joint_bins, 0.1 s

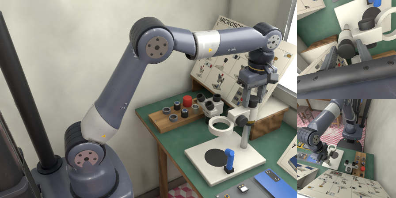R joints 11 42 51 0 87 83, 607 -108 232, 0 0 -100, -100 7 0, 46. Torso joints 408. Base. Camera -2 -611 766, 34 75 -57, 89 -45 -6

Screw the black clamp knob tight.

128 128 128 128 128 87 107 128 128 128 128
